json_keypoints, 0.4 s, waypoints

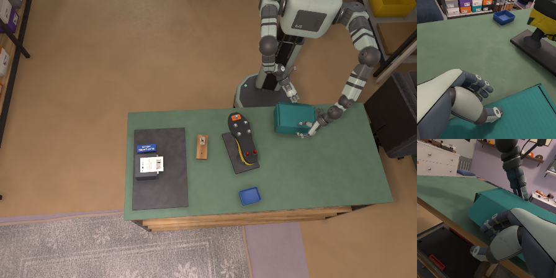R 385 49 42, -3 55 -83, 92 34 20, 29, tips 12 18 104, 18 60 106, 3 60 105, -9 58 101. L 611 55 88, -26 -74 -62, -90 -5 44, 29, tips 13 -18 104, 18 -60 106, 3 -60 105, -10 -61 102. Base. Camera 1338 -398 1492, -39 -1 -92, -14 99 5
{"right": {"points": [387.9, -17.9, 141.4, 362.1, 40.3, 36.8, 407.2, 57.1, 46.5], "thumb": [12.3, 18.4, 104.5], "index": [17.8, 60.4, 105.7], "middle": [3.0, 59.6, 105.4], "ring": [-9.5, 58.5, 101.3]}, "left": {"points": [642.2, 144.0, 161.6, 589.0, 53.6, 98.3, 633.4, 56.1, 76.7], "thumb": [12.7, -18.0, 104.4], "index": [18.1, -60.0, 105.9], "middle": [3.2, -60.1, 105.4], "ring": [-10.4, -60.7, 102.1]}, "base": [0.0, 0.0, 0.000]}

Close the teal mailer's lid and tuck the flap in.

{"right": {"points": [361.4, -32.0, 129.5, 373.9, 40.8, 31.8, 412.2, 54.8, 59.7], "thumb": [12.3, 17.7, 104.8], "index": [17.2, 60.7, 104.8], "middle": [2.9, 59.8, 105.4], "ring": [-11.6, 62.3, 102.5]}, "left": {"points": [654.2, 144.2, 165.3, 594.2, 53.1, 109.5, 635.6, 55.3, 83.0], "thumb": [13.1, -18.4, 104.9], "index": [18.0, -59.6, 105.7], "middle": [3.2, -60.4, 105.4], "ring": [-10.3, -60.1, 102.0]}, "base": [0.0, -0.3, 0.000]}
